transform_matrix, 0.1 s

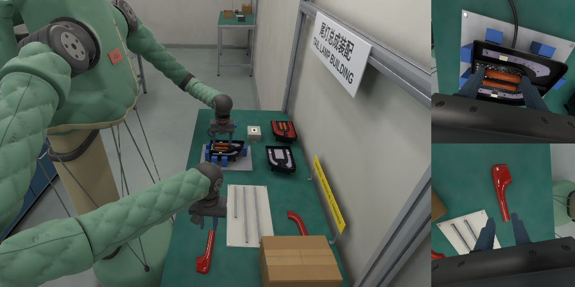R 492 -407 918, 0 0 -100, -100 8 0, 30. L 525 97 885, 0 0 -100, 100 1 0, 66. Base. Camera 537 -925 1616, -3 81 -58, 100 4 0
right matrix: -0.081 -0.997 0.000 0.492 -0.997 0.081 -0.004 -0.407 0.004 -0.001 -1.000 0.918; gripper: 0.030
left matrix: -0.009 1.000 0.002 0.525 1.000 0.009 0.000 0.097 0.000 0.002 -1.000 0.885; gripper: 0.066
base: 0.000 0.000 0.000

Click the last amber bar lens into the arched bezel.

right matrix: -0.081 -0.997 0.000 0.492 -0.997 0.081 -0.004 -0.407 0.004 -0.001 -1.000 0.917
left matrix: -0.009 1.000 0.000 0.524 1.000 0.009 0.000 0.098 0.000 0.000 -1.000 0.881; gripper: 0.056
